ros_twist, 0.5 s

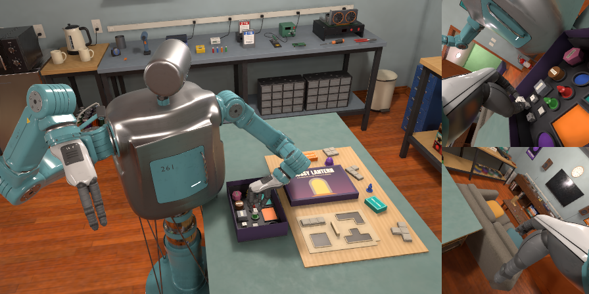R 489 -287 474, 0 0 -100, 100 0 0, 96, tips 15 -12 123, 21 106 124, 4 106 125. L 318 198 86, 11 -29 -95, 30 92 -24, 4, tips 16 -34 124, 16 -60 125, 7 -45 62. Base. Camera 1099 -266 958, -76 34 -56, 44 89 -6

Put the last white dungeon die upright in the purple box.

right_twist: {linear: {x: 0.000, y: 0.000, z: 0.000}, angular: {x: 0.00, y: 0.00, z: 0.00}}
right_gripper: {position: 0.096}
right_thumb: {thumb_x: 0.000, thumb_y: 0.000, thumb_z: 0.000}
right_index: {index_x: 0.000, index_y: 0.000, index_z: 0.000}
right_middle: {middle_x: 0.000, middle_y: 0.000, middle_z: 0.000}
left_twist: {linear: {x: 0.003, y: 0.001, z: -0.097}, angular: {x: 0.00, y: 0.00, z: 0.02}}
left_gripper: {position: 0.000}
left_thumb: {thumb_x: 0.000, thumb_y: 0.000, thumb_z: 0.000}
left_index: {index_x: 0.000, index_y: 0.000, index_z: 0.000}
left_middle: {middle_x: 0.000, middle_y: 0.000, middle_z: 0.000}
cmd_vel: {linear: {x: 0.000, y: 0.000}, angular: {z: 0.000}}
